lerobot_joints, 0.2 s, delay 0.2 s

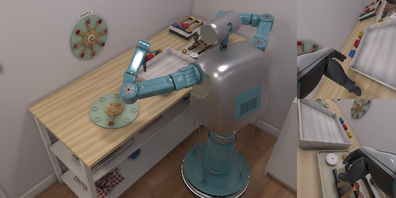R joints 107 60 -93 107 97 -52 -9, 540 -210 892, 0 0 -100, 59 81 0, 31, tips 15 24 124, 24 70 125, 6 70 125. L joints 65 78 -28 132 79 -82 35, 456 305 972, 0 0 -100, -97 26 0, 96, tips 15 12 123, 21 -106 124, 4 -106 125. Torso joints 189. Base. Camera -893 1023 2120, 64 -36 -68, -50 -86 -2
{"right_j1.pos": 106.6, "right_j2.pos": 60.1, "right_j3.pos": -93.3, "right_j4.pos": 107.2, "right_j5.pos": 96.6, "right_j6.pos": -52.2, "right_j7.pos": -8.7, "right_grip.pos": 32, "right_thumb_x.pos": 15.5, "right_thumb_y.pos": 24.4, "right_thumb_z.pos": 124.3, "right_index_x.pos": 23.6, "right_index_y.pos": 70.0, "right_index_z.pos": 125.2, "right_middle_x.pos": 6.2, "right_middle_y.pos": 70.0, "right_middle_z.pos": 125.1, "left_j1.pos": 64.8, "left_j2.pos": 77.5, "left_j3.pos": -28.4, "left_j4.pos": 132.4, "left_j5.pos": 78.6, "left_j6.pos": -82.2, "left_j7.pos": 34.9, "left_grip.pos": 100, "left_thumb_x.pos": 15.2, "left_thumb_y.pos": 12.0, "left_thumb_z.pos": 123.1, "left_index_x.pos": 21.2, "left_index_y.pos": -105.7, "left_index_z.pos": 124.2, "left_middle_x.pos": 4.1, "left_middle_y.pos": -106.2, "left_middle_z.pos": 125.3, "t1.pos": 189.2, "forward.pos": 0.0, "left.pos": 0.0, "turn_left.pos": 0.0}

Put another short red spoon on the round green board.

{"right_j1.pos": 99.2, "right_j2.pos": 44.7, "right_j3.pos": -85.1, "right_j4.pos": 70.8, "right_j5.pos": 120.4, "right_j6.pos": -76.1, "right_j7.pos": -69.4, "right_grip.pos": 32, "right_thumb_x.pos": 15.6, "right_thumb_y.pos": 24.1, "right_thumb_z.pos": 124.3, "right_index_x.pos": 23.6, "right_index_y.pos": 70.3, "right_index_z.pos": 125.2, "right_middle_x.pos": 6.2, "right_middle_y.pos": 70.3, "right_middle_z.pos": 125.2, "left_j1.pos": 64.8, "left_j2.pos": 77.6, "left_j3.pos": -28.4, "left_j4.pos": 132.3, "left_j5.pos": 78.6, "left_j6.pos": -82.2, "left_j7.pos": 34.8, "left_grip.pos": 100, "left_thumb_x.pos": 15.2, "left_thumb_y.pos": 12.0, "left_thumb_z.pos": 123.1, "left_index_x.pos": 21.2, "left_index_y.pos": -105.7, "left_index_z.pos": 124.2, "left_middle_x.pos": 4.1, "left_middle_y.pos": -106.2, "left_middle_z.pos": 125.3, "t1.pos": 189.2, "forward.pos": 0.0, "left.pos": 0.3, "turn_left.pos": 0.0}
